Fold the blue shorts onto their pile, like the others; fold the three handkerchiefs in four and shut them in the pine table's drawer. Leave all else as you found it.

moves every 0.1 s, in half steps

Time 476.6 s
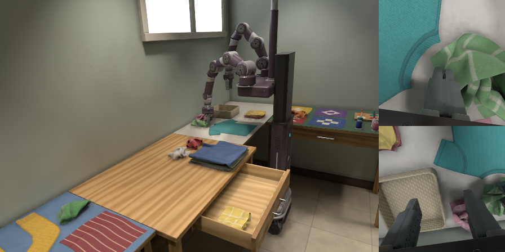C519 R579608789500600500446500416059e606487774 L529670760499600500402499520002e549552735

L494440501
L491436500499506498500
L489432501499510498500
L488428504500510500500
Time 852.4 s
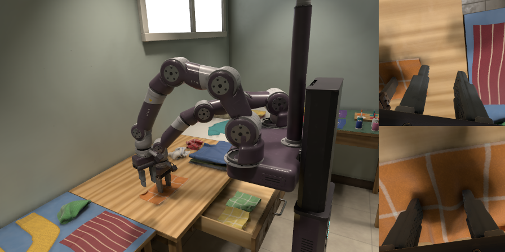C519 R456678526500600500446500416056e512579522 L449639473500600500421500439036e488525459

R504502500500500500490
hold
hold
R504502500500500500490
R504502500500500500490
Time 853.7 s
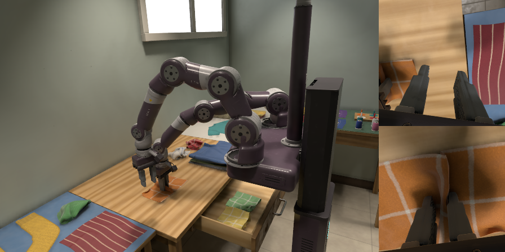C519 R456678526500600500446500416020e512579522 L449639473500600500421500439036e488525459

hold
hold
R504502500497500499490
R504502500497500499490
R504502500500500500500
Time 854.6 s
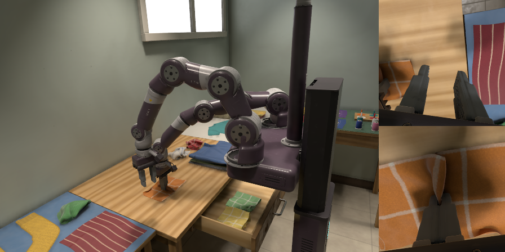C519 R456678526500600500446500416004e512579522 L449639473500600500421500439036e488525459

hold
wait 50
R504500500
R504494500
R504488500
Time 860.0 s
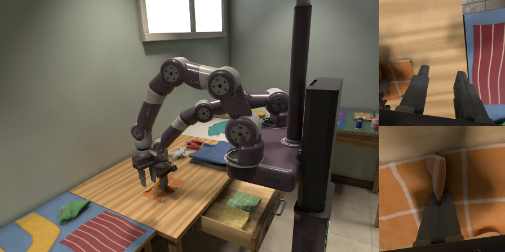C519 R456678526500600500446500416004e512578523 L449639473500600500421500439036e488525459

R503480501
R504478500
R504476500 L503498501
R503476501
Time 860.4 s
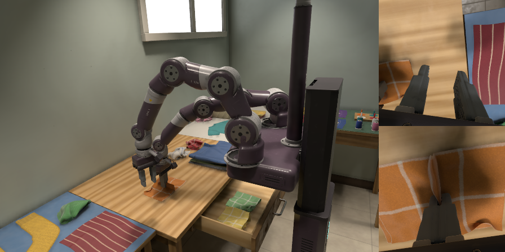C519 R456674526500600500446500416004e511573523 L449639473500600500421500439036e488525459

R503474501
R504474500
R503472501
R503472501
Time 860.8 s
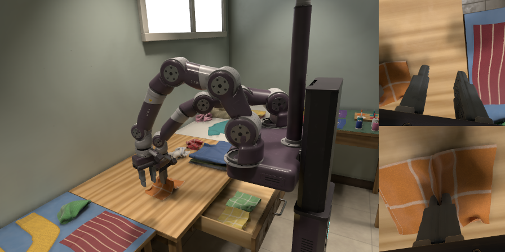C519 R456669526500600500446500416004e512568523 L449639473500600500421500439036e488525459

R504470500
R504468498
R504468500
R504466500
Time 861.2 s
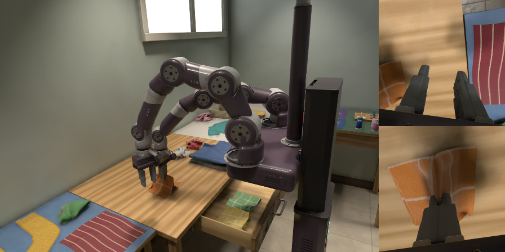C519 R456662526500600500446500416004e512562522 L449639473500600500421500439036e488525459

R506466499
R506464499
R507462501
R507460501
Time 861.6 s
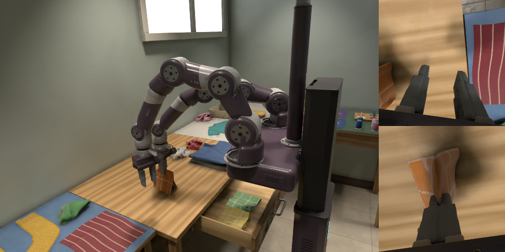C519 R457655526499600500446500416004e513555522 L449639473500600500421500439036e488525459

R508462498
R506464499
R506468499
R504474500
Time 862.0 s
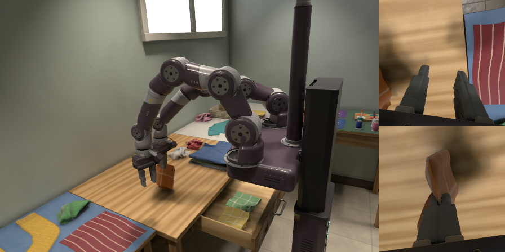C519 R458647526500600500446500416004e515549522 L449639473500600500421500439036e488526459

R504482500
hold
R504496500
hold
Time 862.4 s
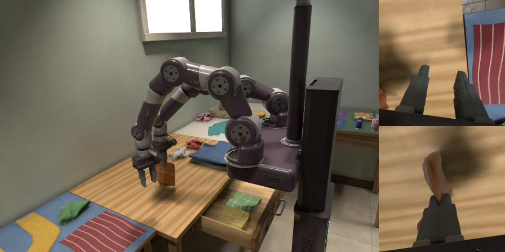C519 R458645525500600500446500416004e516547522 L449639473500600500421500439036e488526459

R503498501
hold
hold
hold
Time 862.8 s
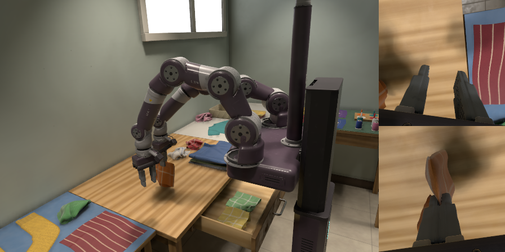C519 R458645526500600500446500416004e516547522 L449639473500600500421500439036e488525459

hold
hold
hold
hold
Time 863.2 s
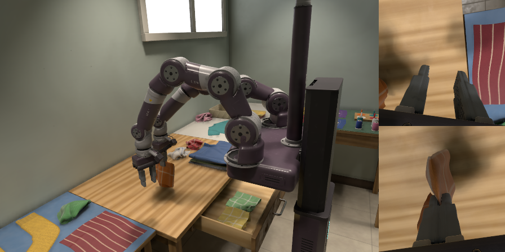C519 R458645526500600500446500416004e516547522 L449639473500600500421500439036e488525459

hold
hold
hold
hold
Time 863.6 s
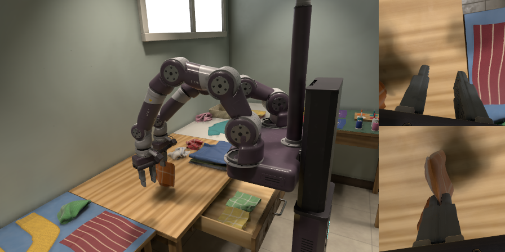C519 R458645526500600500446500416004e516547522 L449639473500600500421500439036e488525459

hold
hold
hold
R513496503
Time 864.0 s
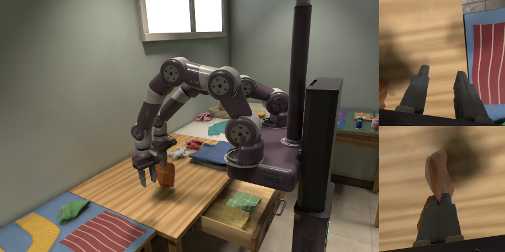C519 R458645526500600500446500416004e516547522 L449639473500600500421500439036e488525459

R524492504498500501500
R537490506496500502500
R547488508496500502500
R549488509496500502500
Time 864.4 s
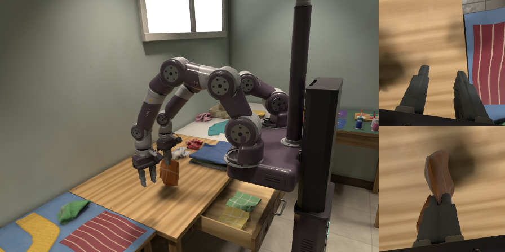C519 R465643527499600498446498416004e519540523 L449639473500600500421500439036e488525459

R547488510496500502500
R547488510496500502500
R548488507496500502500
R549488509
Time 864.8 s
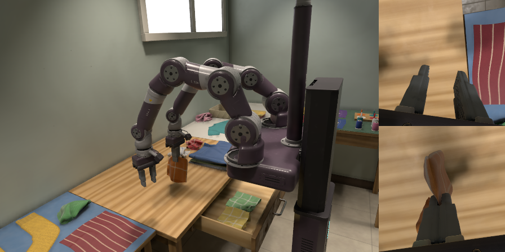C519 R475641528496600495446494416003e524532525 L449639473500600500421500439036e488526459

R549488509496500500500
R548488507
R547488508496500502500
R544488507
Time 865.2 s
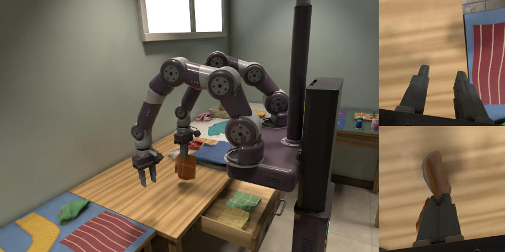C519 R485639530495600493447491416003e530526528 L449639473500600500421500439036e488526459

R538490508498500501500
R530492505498500501500
R520494504498500501500
hold
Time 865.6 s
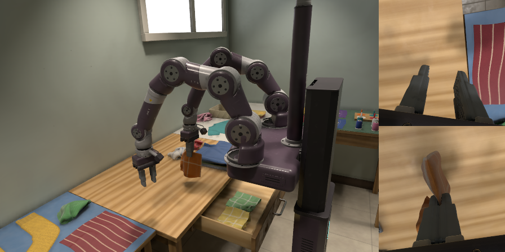C519 R491637531494599491447489416003e533522529 L449639473500600500421500439036e488526459

R504498500
hold
hold
hold
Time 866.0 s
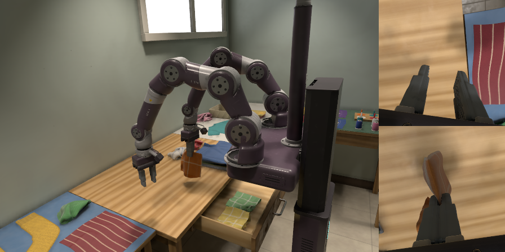C519 R491637531494599491447490416003e533522529 L449639473500600500421500439036e488526459

B499499500
B494496500
B486490501
B477482501
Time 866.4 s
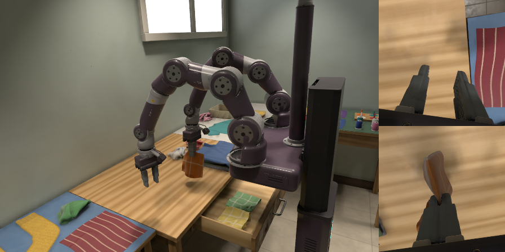C519 R495638531495599491447490416003e537522529 L453639473500600500421501439036e492525459

B469475501
B461470502
B455466502
B451463502
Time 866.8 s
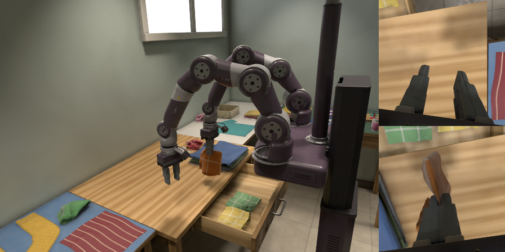C519 R519637533494599491447490416003e557522530 L476639475500600500421500438036e513525460

B450461502
B449460502
B450461502
B454464502
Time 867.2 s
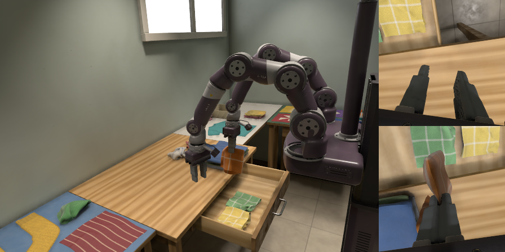C519 R546637535494599491448489415003e585522533 L504639476500600500422500438036e540526462

B459468502
B465473502
B473479501
B482486500
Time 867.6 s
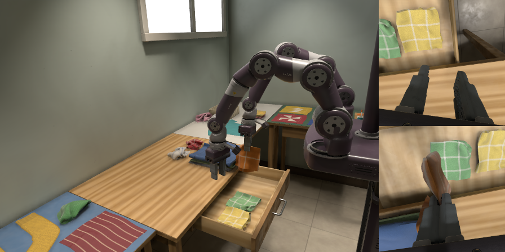C519 R563637536494599491448489415003e604522534 L521638478500600500422500437036e560526464

B491494500
hold
hold
hold
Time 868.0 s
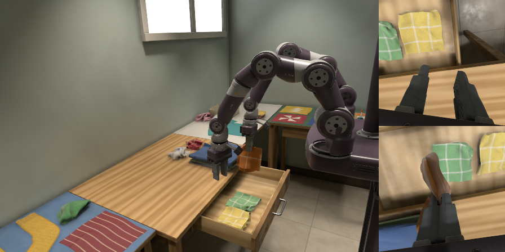C519 R564638536495599491448490415003e607522534 L522639477500600500422500437036e563526464

L504496500
hold
hold
hold
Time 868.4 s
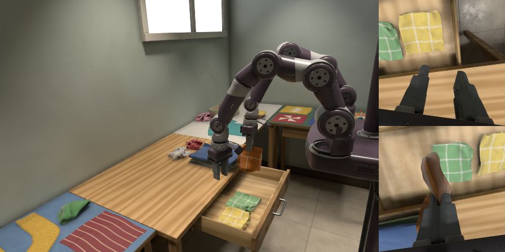C519 R565637536494599491448489415003e607522534 L523639478500600500422500437036e563525464

hold
hold
hold
R504502500 L504500500
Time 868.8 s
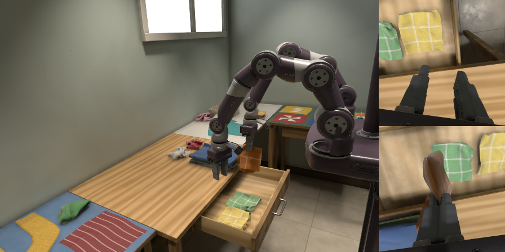C519 R565637536494599491448490415003e607522534 L523639478500600500422500437036e563525464

R503514501e500516500 L504514500e500516500
R502526499e500530500 L502528499e500532500
R502530499e502534499 L500530500e500534500
R502522499e500526500 L501520502e500524500
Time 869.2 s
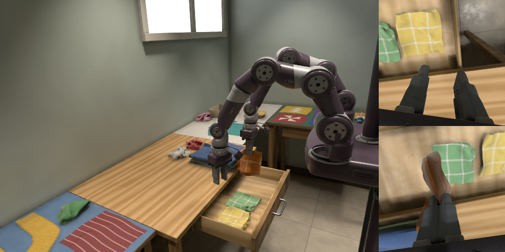C519 R565643536495599491448490415003e607527534 L523645477500600500422500437036e563531464

L504508500
R503500501
hold
hold
hold
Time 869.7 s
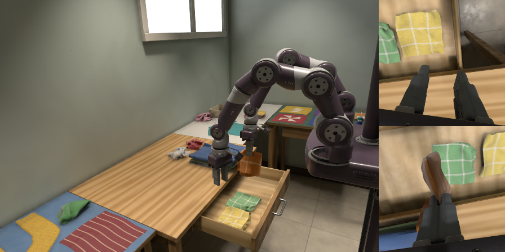C519 R565644536494599491448490415003e607529534 L523645477500600500422500437036e563532464

hold
hold
hold
R508510503496500502500
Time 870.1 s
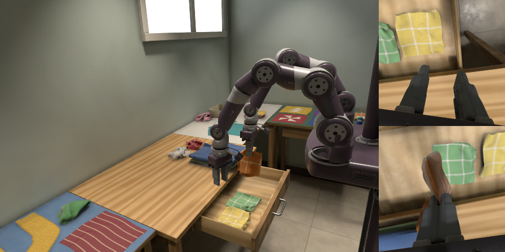C519 R565644536494599491448489415003e607529534 L523645477500600500422500437036e563532464

R513526507496500504500
R517540512492502506500
R521550512488502508500
R521552512488500508500
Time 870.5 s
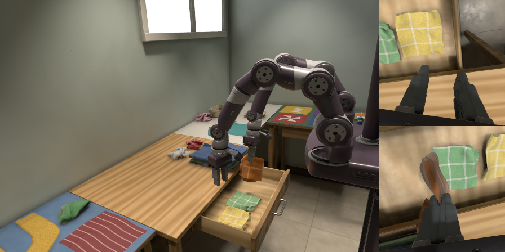C519 R568653538490598485448482417003e605534539 L523645477500600500422500437036e563532464

R519550511488500508500
R516548510488502508500
R515546508488502508500
R512542505488500508500
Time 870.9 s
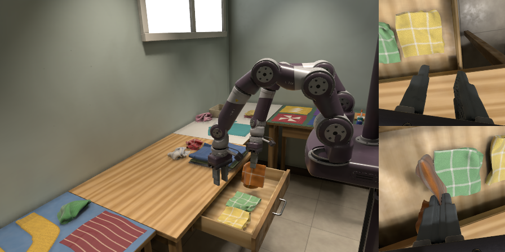C519 R571664540485596476448472419003e606544545 L523645477500600500422500437036e563532464

R508540503488500508500
R505540502488500508500
R505540502490500507500
R504536503490500507500
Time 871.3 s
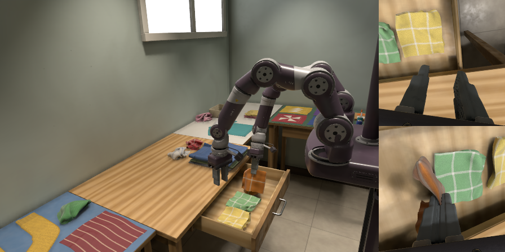C519 R572673540480593468450462422003e607555549 L523645478500600500422500437036e563532464

R504532503490500507500
R507530505492500506500
R509528509494502505500
R512524514494502505500
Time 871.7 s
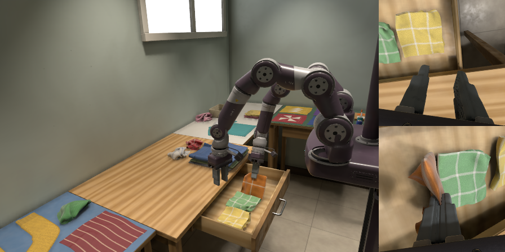C519 R573681542476589462452455425003e608563553 L523645478500600500422500437036e563532464

R515522521494500505500
R514520524494500505500
R516520523496500504500
R517518521496500502500
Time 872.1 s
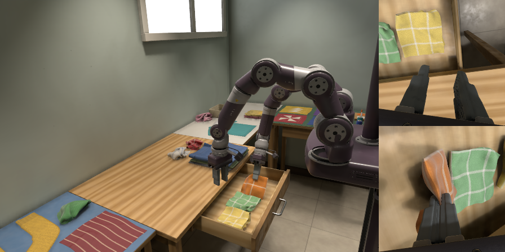C519 R576686547473587458454450427003e611570559 L523645478500600500422500437036e563532464

R515516521
R513516522
R515518521501500502500
R514516520
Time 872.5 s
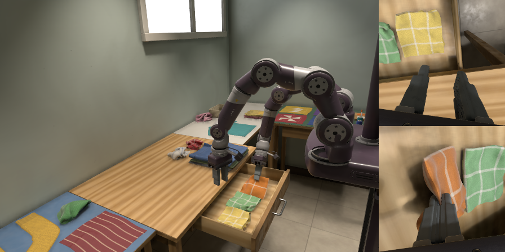C519 R580690552473586457454449427003e613574563 L523645478500600500422500437036e563532464

R513516518498500501500
R513514516
R512514514
R510514515
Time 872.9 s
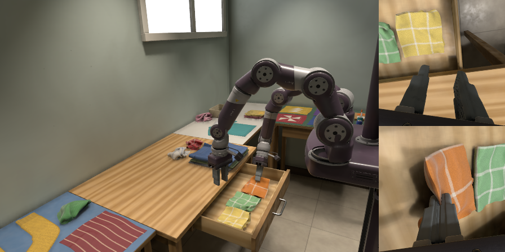C519 R582694556472585456454448428003e615578567 L523645478500600500422500437036e563532464

R509514513
R510512511
R507508510
R505506506
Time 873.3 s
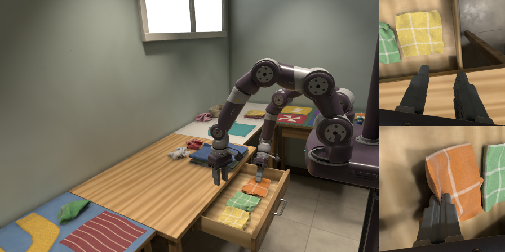C519 R584697558472585456454448428003e616581569 L523645478500600500422500437036e563532464

R504504503
hold
hold
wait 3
R500498500
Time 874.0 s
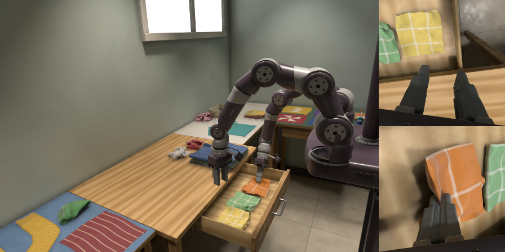C519 R584697558472586456454448428003e616581569 L523645478500600500422500437036e563532464

hold
hold
hold
R502502499
R503506501
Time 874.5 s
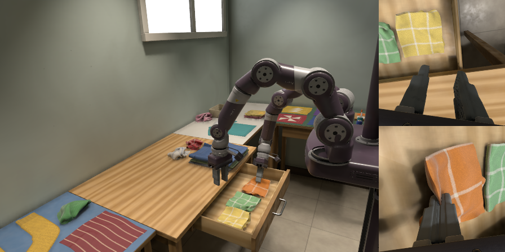C519 R584698558472586456454448428003e616582569 L523645478500600500422500437036e563532464

R504506503
R504504503499500503500
R503506501
R503506501498500501500
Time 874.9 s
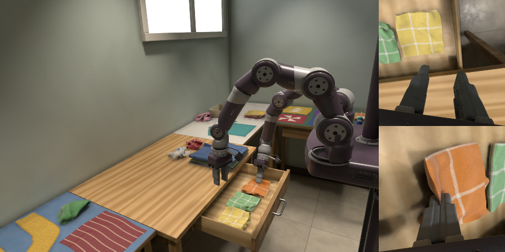C519 R584699559472585456455447428003e617584570 L523645478500600500422500437036e563532464

hold
hold
hold
R502498499500500500517
R503496501
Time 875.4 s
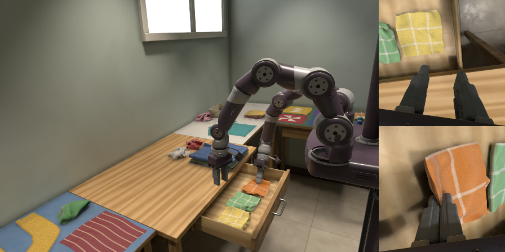C519 R584699559472585455455447428020e617584570 L523645478500600500422500437036e563532464

hold
hold
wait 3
R504498503
R506496508
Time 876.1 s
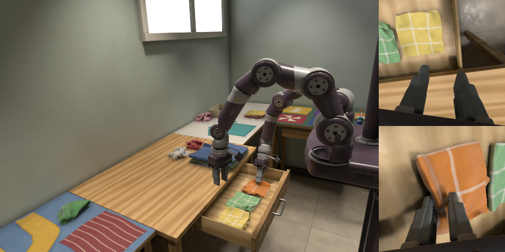C519 R584699560472585455455447428020e617584570 L523645478500600500422500437036e563532464

R511494513502500499500
R512492514
R512490514502500499500
R509486513502500499500
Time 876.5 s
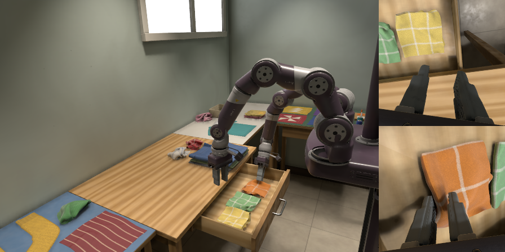C519 R586698563472585456454448428020e618582572 L523645478500600500422500437036e563532464

R507484510502500499500
R506482508502500499503
R506480504502500499500
R504478503504500498500
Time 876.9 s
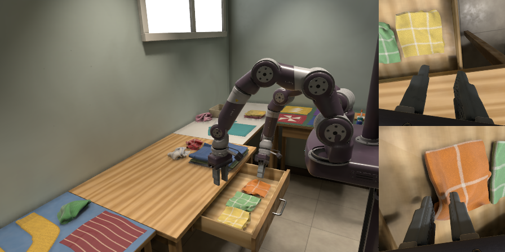C519 R588695565472586457454449427023e619578573 L523645478500600500422500437036e563532464

R503478501506500495500
R503476501510500493500
R503470501513500491500
R502464499513500491504
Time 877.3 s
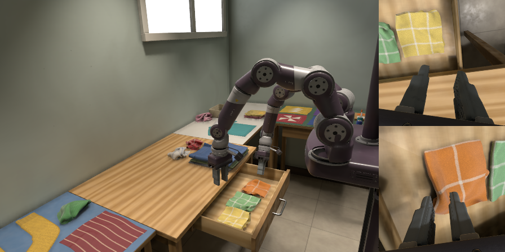C519 R588689565477590464451457424023e618571570 L523645478500600500422500437036e563532464

R500460496513500491500
R499456494513498491500
R498452492513498491500
R498450492513500491500
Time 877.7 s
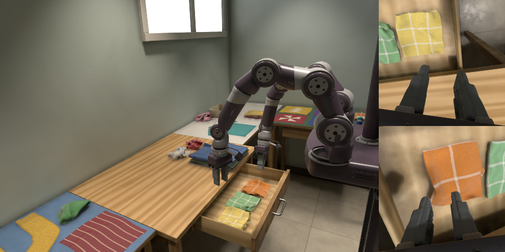C519 R588681565482594472450467420027e616559565 L523645478500600500422500437036e563532464

R496452491512500492500
R496456491510500493503
R498466492506500495500
R499476494504500496500
